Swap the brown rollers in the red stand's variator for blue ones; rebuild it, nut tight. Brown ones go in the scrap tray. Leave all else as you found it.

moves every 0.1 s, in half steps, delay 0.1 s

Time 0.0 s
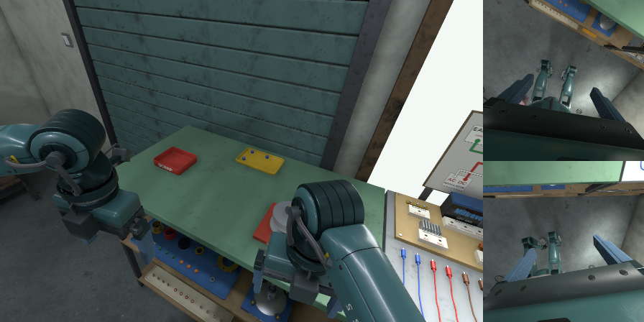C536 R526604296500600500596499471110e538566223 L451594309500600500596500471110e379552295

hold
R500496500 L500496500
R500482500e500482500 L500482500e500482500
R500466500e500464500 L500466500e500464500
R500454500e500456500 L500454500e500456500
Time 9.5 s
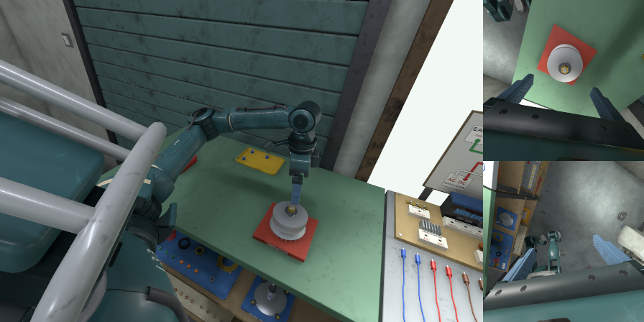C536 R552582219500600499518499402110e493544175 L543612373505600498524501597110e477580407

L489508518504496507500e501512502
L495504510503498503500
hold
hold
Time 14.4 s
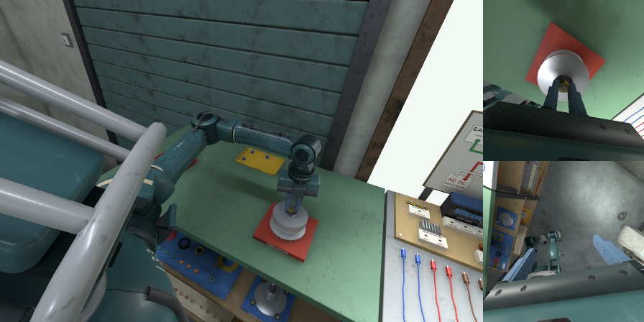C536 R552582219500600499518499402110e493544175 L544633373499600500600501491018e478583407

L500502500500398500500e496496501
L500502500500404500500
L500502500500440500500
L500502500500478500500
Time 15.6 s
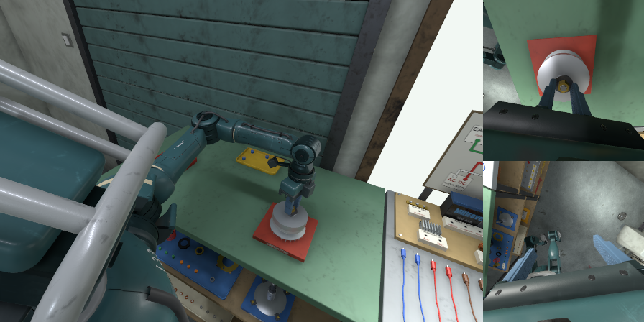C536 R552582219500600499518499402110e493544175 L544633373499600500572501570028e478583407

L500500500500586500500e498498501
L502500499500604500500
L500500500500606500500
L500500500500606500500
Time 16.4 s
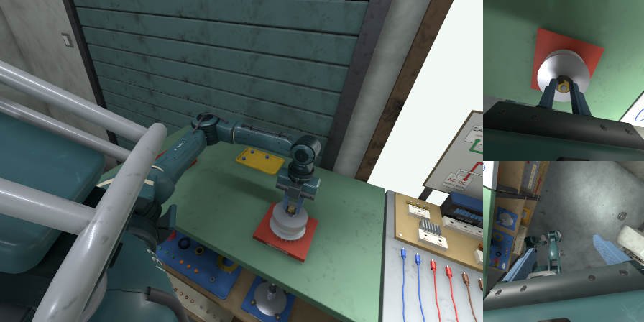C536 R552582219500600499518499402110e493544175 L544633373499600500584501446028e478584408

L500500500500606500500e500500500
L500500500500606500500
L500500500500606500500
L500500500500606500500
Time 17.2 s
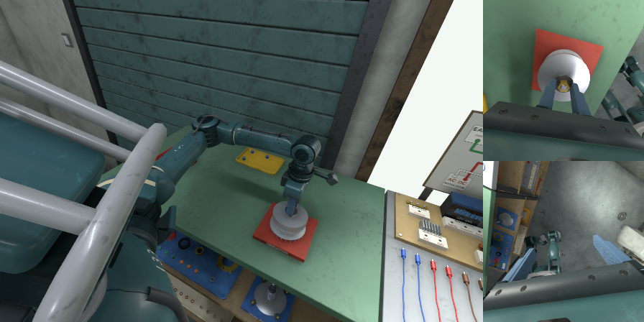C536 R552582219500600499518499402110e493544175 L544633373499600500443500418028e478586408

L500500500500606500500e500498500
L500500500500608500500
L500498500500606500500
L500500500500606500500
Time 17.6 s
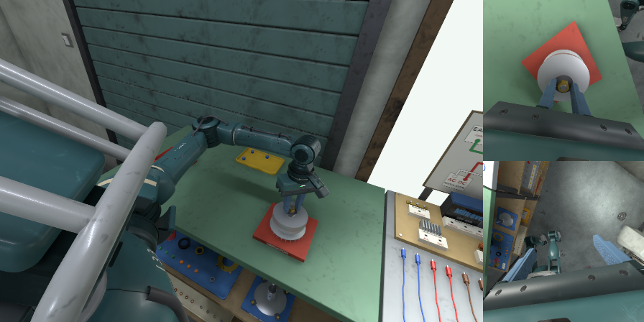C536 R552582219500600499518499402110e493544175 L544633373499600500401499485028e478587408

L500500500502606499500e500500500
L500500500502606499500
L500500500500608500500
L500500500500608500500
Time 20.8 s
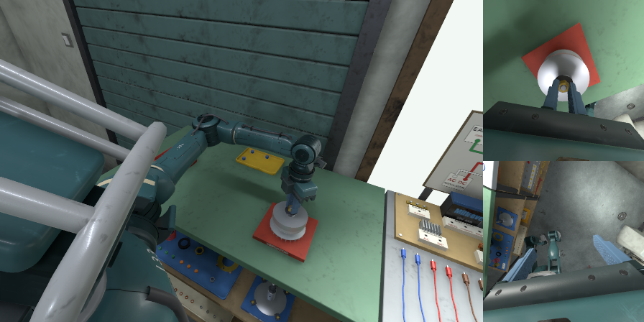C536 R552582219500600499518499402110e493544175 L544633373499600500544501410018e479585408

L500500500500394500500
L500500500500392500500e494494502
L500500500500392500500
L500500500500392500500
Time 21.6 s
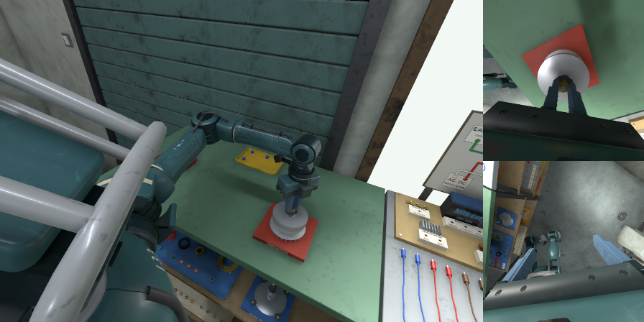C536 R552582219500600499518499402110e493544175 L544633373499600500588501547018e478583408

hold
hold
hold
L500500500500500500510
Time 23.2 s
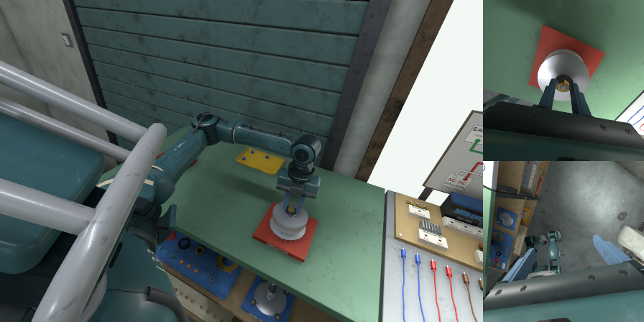C536 R552582219500600499518499402110e493544175 L544633373499600500590501456028e478584408

L500500500500608500500
L500500500500606500500
L500502500500606500500
L500500500500606500500e500500500
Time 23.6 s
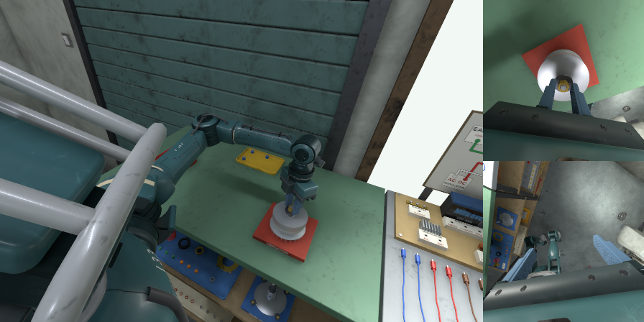C536 R552582219500600499518499402110e493544175 L544633373499600500530500405028e478585408

L500500500500606500500
L500500500500606500500
L500500500500608500500
L500500500502606499500e500500500
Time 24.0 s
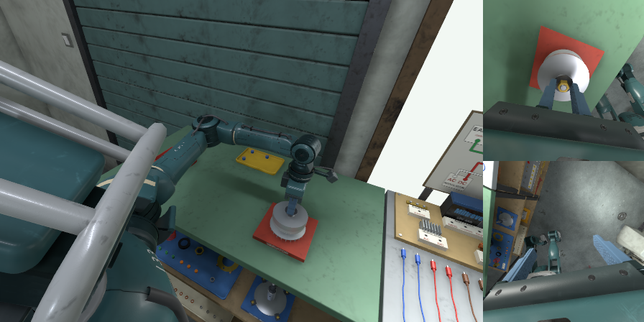C536 R552582219500600499518499402110e493544175 L544633373499600500452499412028e478586408

L500500500502606499500
L500500500500606500500
L500500500500606500500
L500500500500606500500e500500500
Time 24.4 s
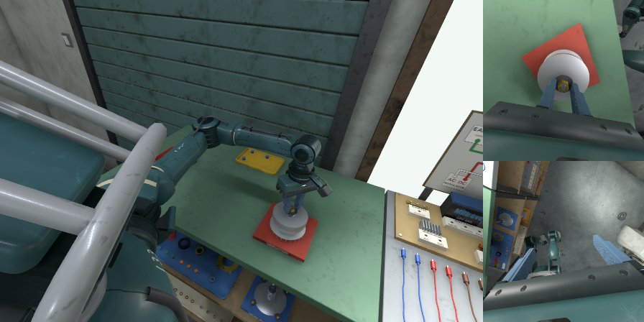C536 R552582219500600499518499402110e493544175 L544633373499600500404499473028e479587408

L500500500500606500500
L500500500500608500500
L500500500500608500500e500500500
L500500500500606500500
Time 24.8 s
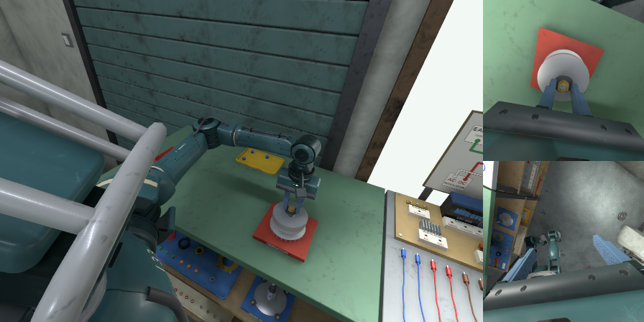C536 R552582219500600499518499402110e493544175 L544633373499600500414499551028e479588408

L500500500500606500500
L500500500500582500500
L500500500500540500500
L500500500
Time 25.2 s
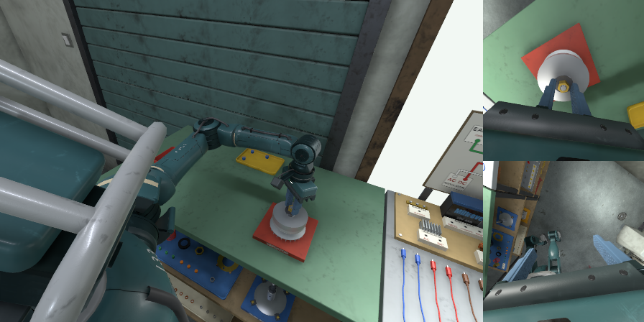C536 R552582219500600499518499402110e493544175 L544633373499600500471500596028e479588408

hold
L500500500500498500472
hold
hold
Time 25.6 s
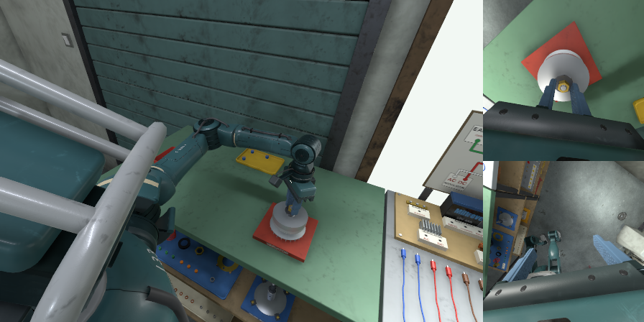C536 R552582219500600499518499402110e493544175 L544633373499600500475500597024e479589408

hold
hold
hold
L500500500499476498500
L500500500499434498500e496494501
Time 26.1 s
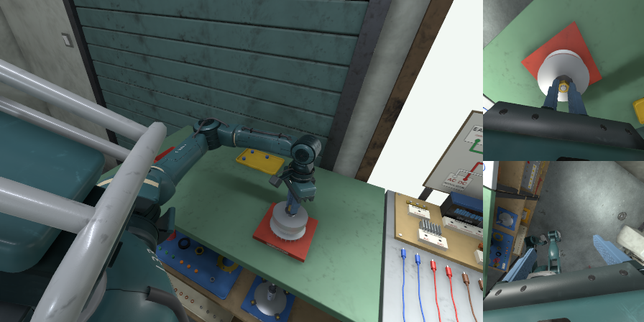C536 R552582219500600499518499402110e493544175 L544633373499600500473500596018e479589408

L500500500500404500500
L500500500500394500500
L500500500500394500500e498496501
L500500500500394500500
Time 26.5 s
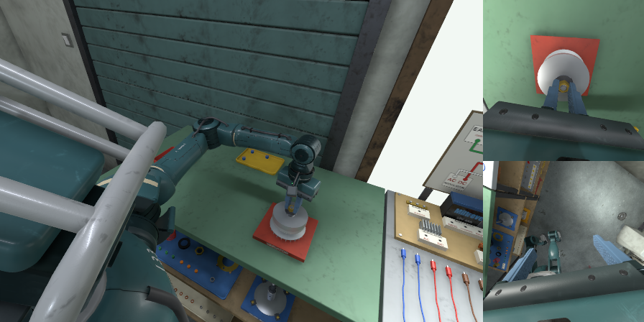C536 R552582219500600499518499402110e493544175 L544633373499600500417499555018e479588408

L500500500500392500500
L500500500498394501500e499492498
L500500500498394501500
L500500500500392500500
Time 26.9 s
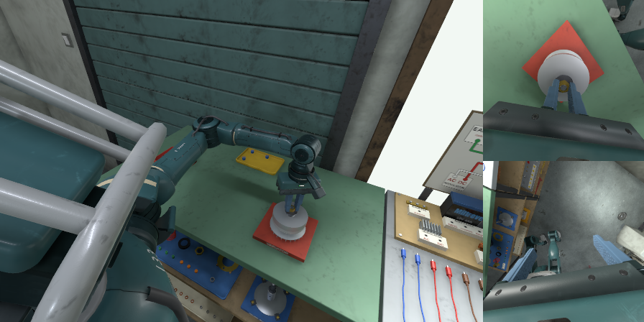C536 R552582219500600499518499402110e493544175 L544633373499600500402499479018e479587408

L500500500500392500500
L500500500500394500500
L500500500500394500500e496492501
L500500500500394500500
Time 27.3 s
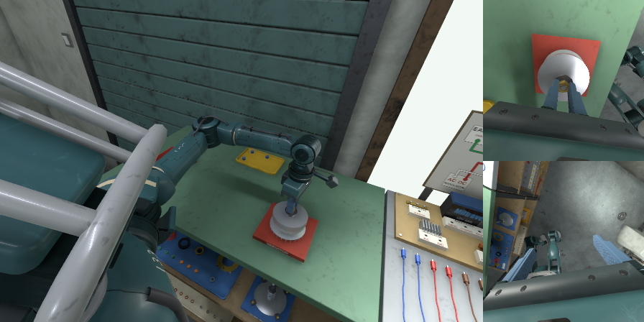C536 R552582219500600499518499402110e493545175 L545633373499600500448500415018e479587408

L500500500500394500500
L500500500498392501500
L500500500498392501500e496494501
L500500500500394500500
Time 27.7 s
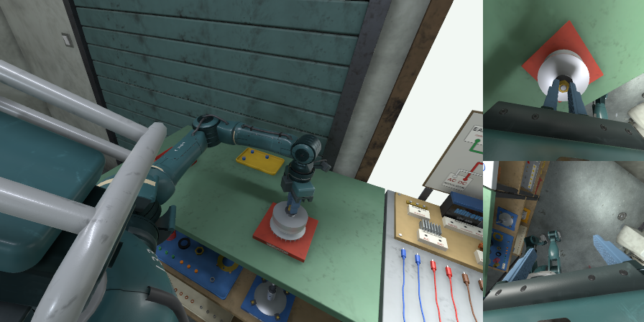C536 R552582219500600499518499402110e493544175 L545633373499600500526500403018e479586408

L500500500500394500500
L500500500500392500500e499492498
L500500500500392500500
L500500500500392500500
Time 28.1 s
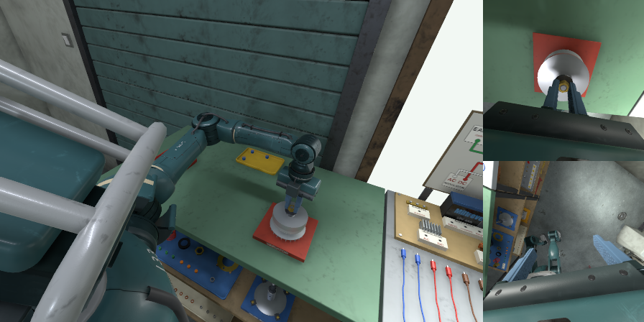C536 R552582219500600499518499402110e493544175 L545633373499600500588501452018e478584408

L500500500500394500500
L500500500500394500500e496494501
L500498500500394500500
L500498500500394500500
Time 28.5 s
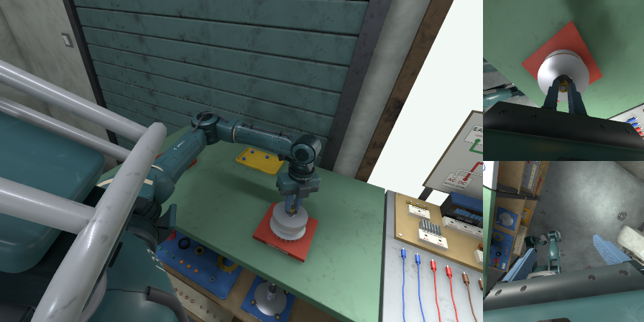C536 R552582219500600499518499402110e493544175 L544633373499600500595501530018e478583408

L500500500500418500500
L500500500500460500500
hold
hold
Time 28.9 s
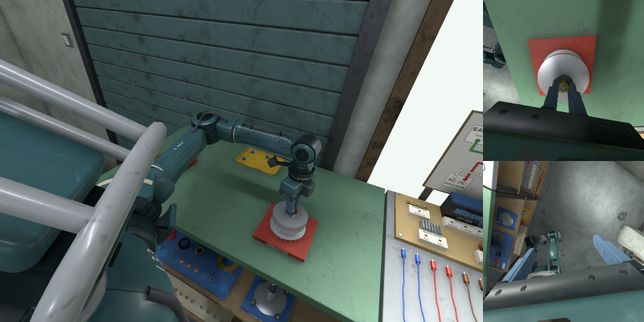C536 R552582219500600499518499402110e493544175 L544633373499600500571501570018e478583407

L500500500500500500510
hold
hold
hold
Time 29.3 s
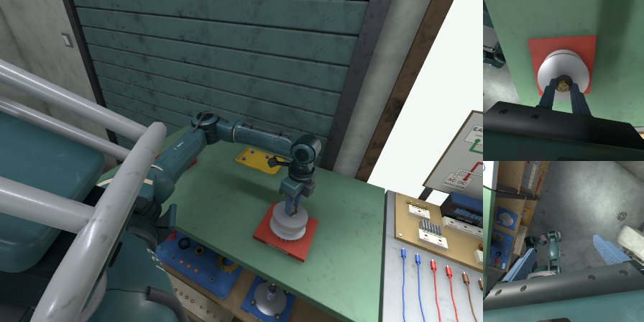C536 R552582219500600499518499402110e493544175 L544633373499600500571501570028e478583407

L500500500500508500500
L500500500500544500500e496496501
L500500500500584500500
L500498500500604500500
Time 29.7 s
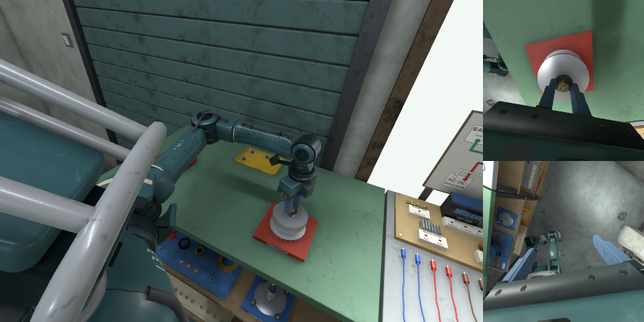C536 R552582219500600499518499402110e493544175 L544633373499600500585501552028e478583407

L500500500500606500500
L500500500500606500500e498500501
L500500500500606500500
L500500500500608500500
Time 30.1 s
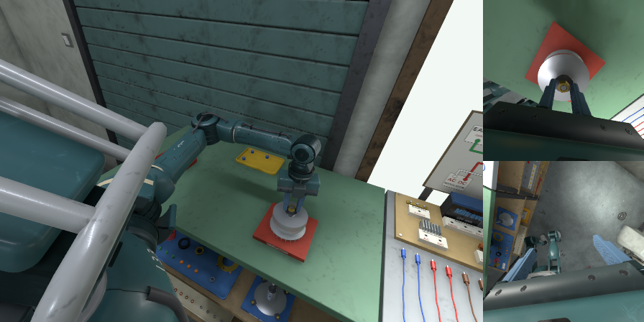C536 R552582219500600499518499402110e493544175 L544633373499600500597501475028e478584408

L500500500500608500500
L500500500500606500500e500500500
L500500500500606500500
L500500500500608500500
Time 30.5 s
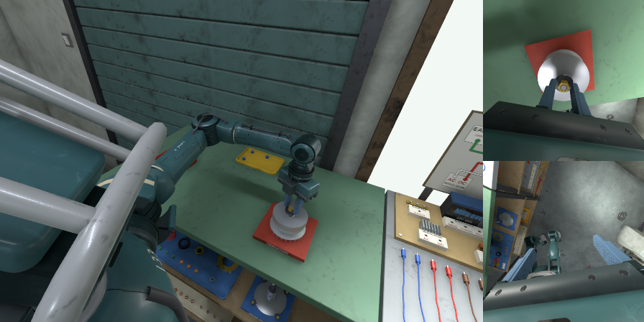C536 R552582219500600499518499402110e493544175 L544633373499600500549500413028e478585408

L500502500500606500500
L500500500500606500500e500500500
L500500500502608499500
L500498500502606499500
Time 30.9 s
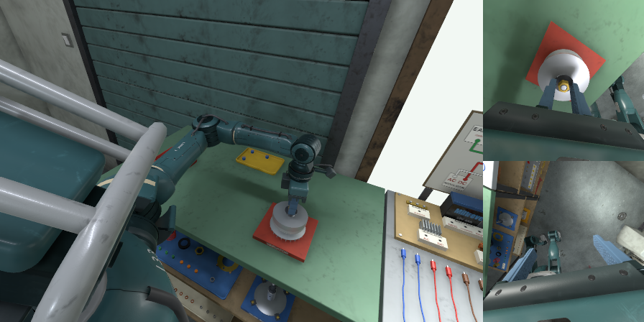C536 R552582219500600499518499402110e493544175 L544633373499600500471500404028e478586408

L500500500500606500500
L500500500500606500500e500500500
L500502500500606500500
L500500500500608500500
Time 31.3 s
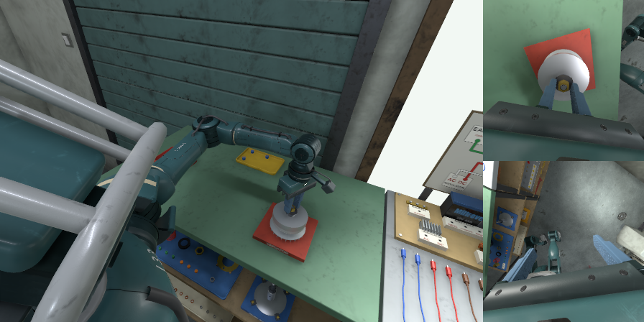C536 R552582219500600499518499402110e493544175 L544633373499600500411499454028e478586408

L500500500500606500500
L500500500500606500500e500500500
L500500500502608499500
L500500500502606499500
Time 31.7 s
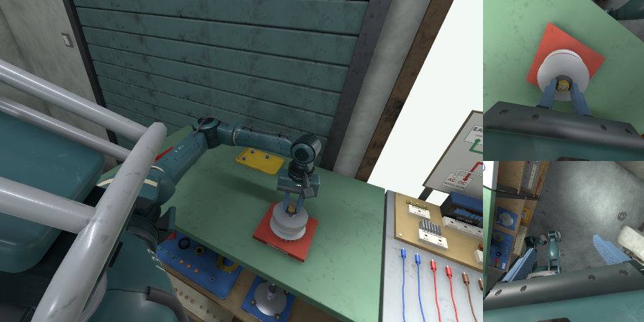C536 R552582219500600499518499402110e493544175 L544633373499600500406499533028e479587408

L500500500500606500500
L500500500500606500500e498498501
L500500500500598500500
L500500500500562500500
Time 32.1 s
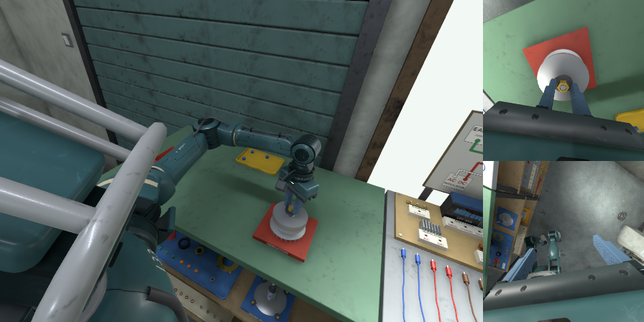C536 R552582219500600499518499402110e493544175 L544633373499600500458499591028e479588408

L500500500
hold
L500500500500500500472
hold
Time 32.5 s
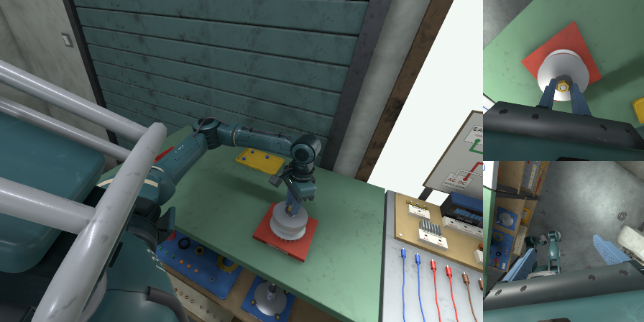C536 R552582219500600499518499402110e493544175 L544633373499600500475499597028e479588408

hold
hold
L500500500500492500500
L500500500500454500500
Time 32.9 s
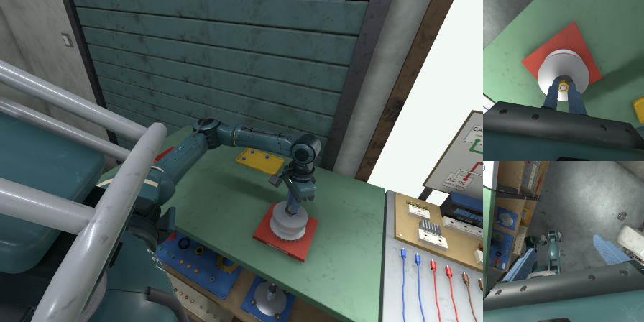C536 R552582219500600499518499402110e493544175 L544633373499600500474500597018e479588408

L500500500500416500500
L500500500500398500500e496494501
L500500500500394500500
L500500500500392500500
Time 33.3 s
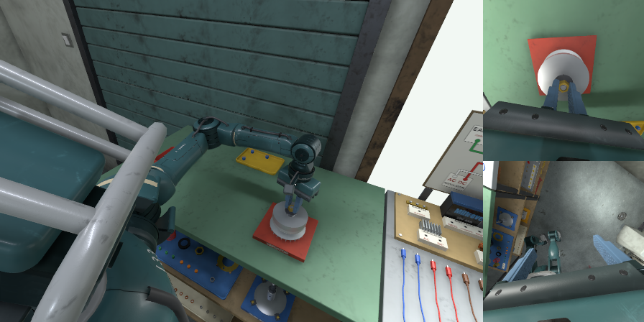C536 R552582219500600499518499402110e493544175 L544633373499600500423499563018e479588408

L500500500500394500500
L500500500500394500500e496494501
L500500500500392500500
L500500500500392500500
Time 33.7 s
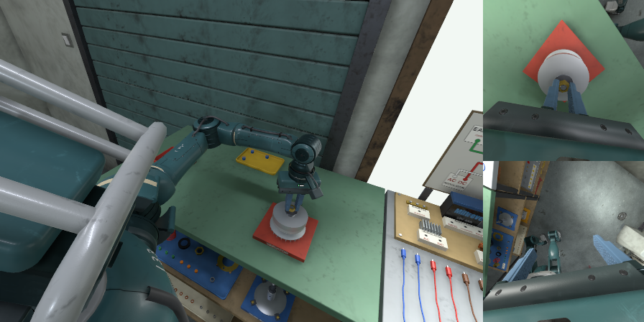C536 R552582219500600499518499402110e493544175 L544633373499600500401499488018e479587408

L500500500499394498500e494496502
L500500500499394498500
L500500500500394500500
L500500500500392500500e496494501
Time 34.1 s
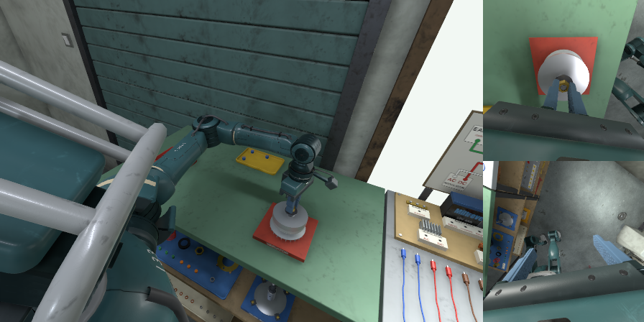C536 R552582219500600499518499402110e493544175 L545633373499600500440500420018e478586408

L500500500500394500500
L500500500498394501500
L500500500498392501500e496496501
L500500500500392500500
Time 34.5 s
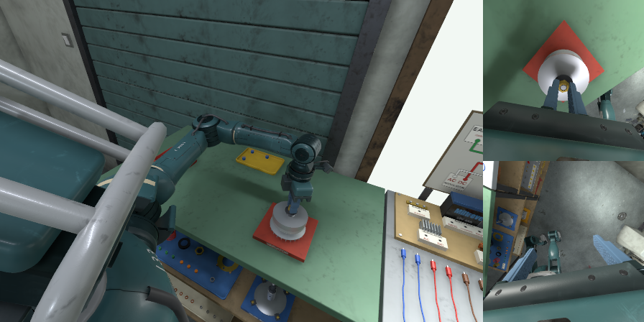C536 R552582219500600499518499402110e493544175 L545633373499600500516500401018e478585408

L500500500500394500500
L500500500500394500500e496496501
L500500500500392500500
L500500500500392500500
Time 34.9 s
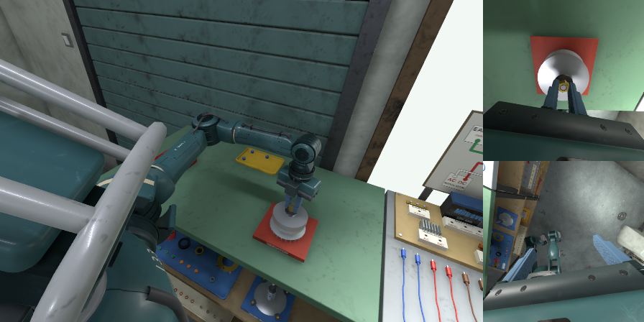C536 R552582219500600499518499402110e493544175 L544633373499600500582501443018e478584408

L500500500500394500500e499490498
L500500500500394500500
L500500500500392500500
L500500500499394498500
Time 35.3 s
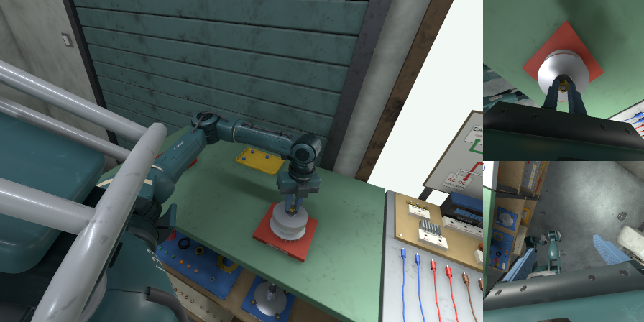C536 R552582219500600499518499402110e493544175 L544632373499600500598501521018e478583407

L500500500499402498500e496496501
L500500500500438500500
L500500500500478500500
hold
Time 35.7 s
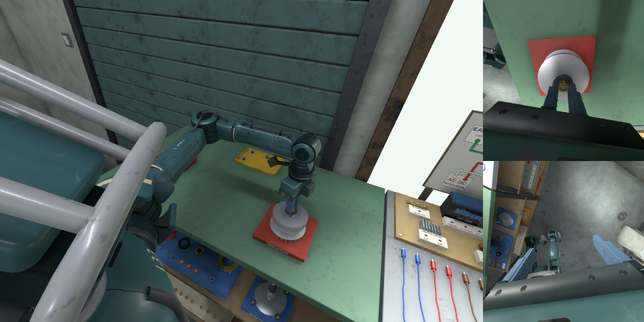C536 R552582219500600499518499402110e493544175 L544632373499600500571500570018e478582407

hold
L500500500500500500510
hold
hold
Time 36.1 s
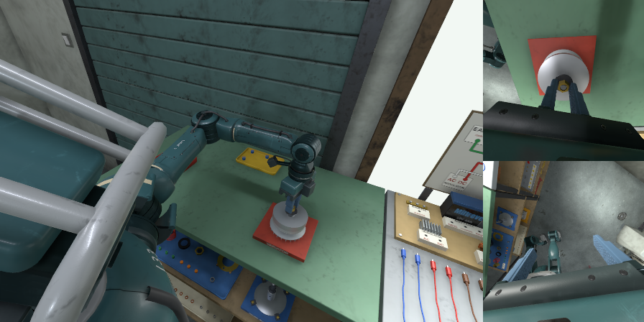C536 R552582219500600499518499402110e493544175 L544632373499600500571500571027e478582407

hold
L500500500500508500500
L500500500500546500500
L500500500500584500500
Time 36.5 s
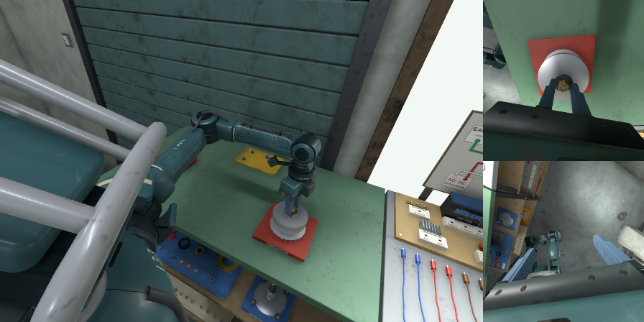C536 R552582219500600499518499402110e493544175 L544632373499600500575500566028e478582407

L500500500500602500500e500500500
L500500500500606500500
L500500500500606500500
L501500502500606500500
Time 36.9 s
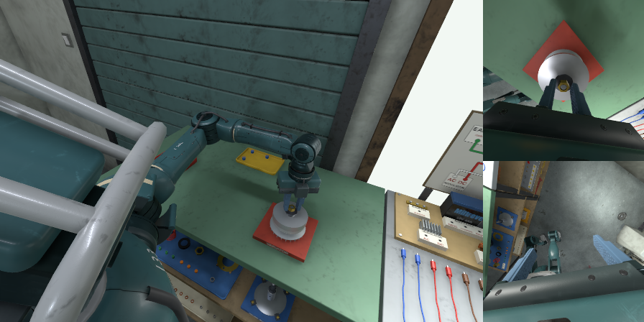C536 R552582219500600499518499402110e493544175 L544632373499600500600501495028e478583408

L501500502500608500500e500500500
L500500500500608500500
L499500498500606500500
L500500500500606500500
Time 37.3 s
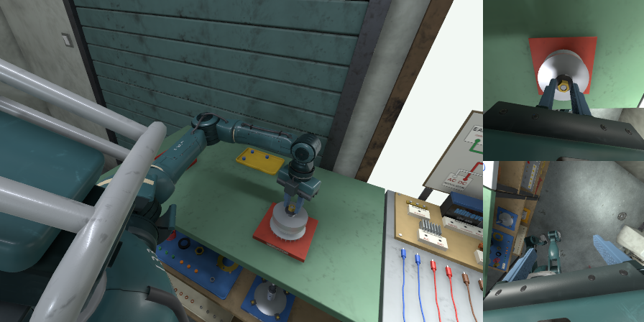C536 R552582219500600499518499402110e493544175 L545632373499600500565500424028e478584408

L500500500500606500500e500502500
L500500500500606500500
L500500500502606499500
L500500500502606499500
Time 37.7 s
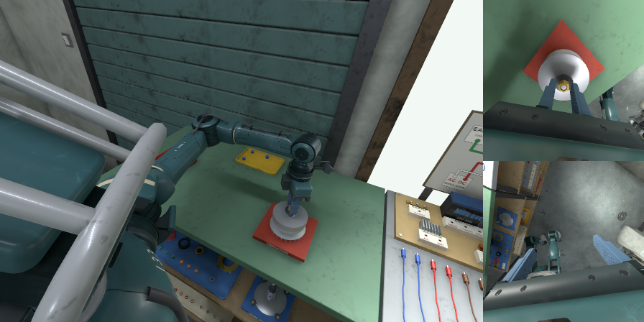C536 R552582219500600499518499402110e493544175 L544632373499600500491500400028e478585408

L500500500500606500500e500500500
L500500500500608500500
L500500500500606500500
L500500500500606500500
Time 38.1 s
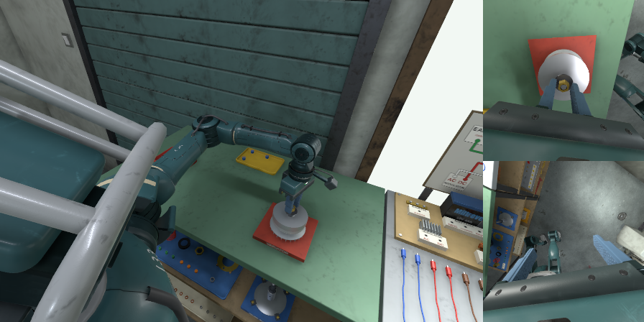C536 R552582219500600499518499402110e493544175 L544632373499600500422499438028e478586408

L500500500500606500500e498498501
L500500500500606500500
L500500500502608499500
L500500500502606499500
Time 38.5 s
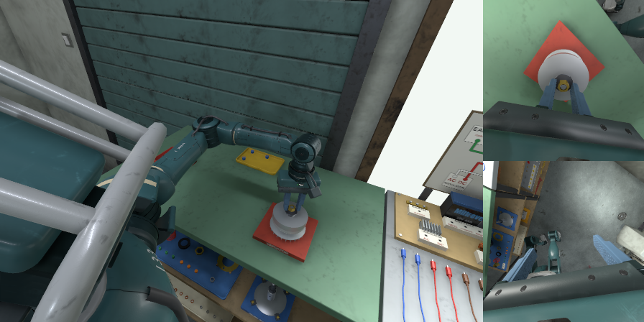C536 R552582219500600499518499402110e493544175 L544632373499600500401499513028e479587408

L500500500500606500500e500500500
L500500500500606500500
L500500500500606500500
L500500500500600500500
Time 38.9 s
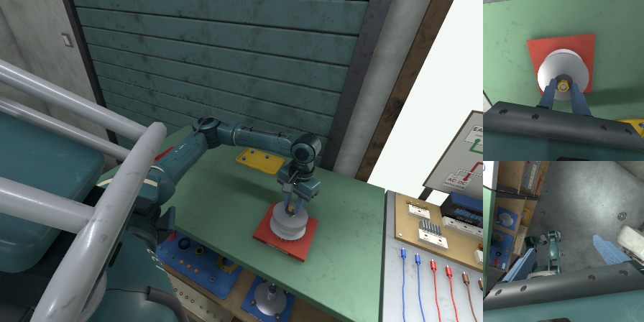C536 R552582219500600499518499402110e493544175 L544632373499600500441499580028e479587408

L500500500500562500500
L500500500500522500500
hold
L500500500500498500472
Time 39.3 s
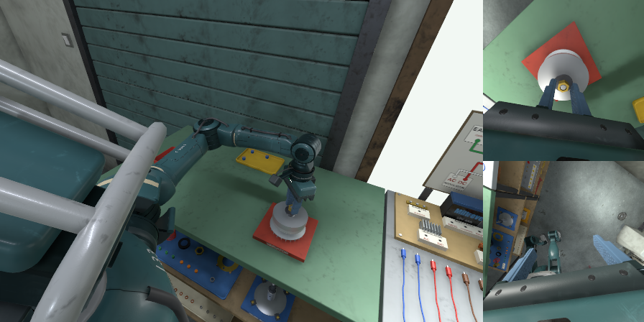C536 R552582219500600499518499402110e493544175 L544632373499600500475500597028e479589408

hold
L500500500500500500500
hold
L501500502500492500500
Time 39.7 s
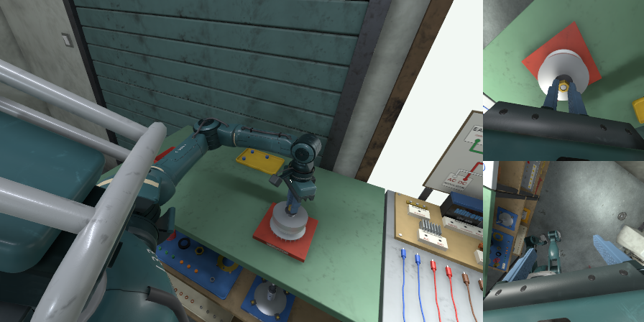C536 R552582219500600499518499402110e493544175 L544632373499600500475500597018e479589408

L501500502500456500500e496494501
L501500502500420500500
L501500502500402500500
L501498502500398500500e496496501
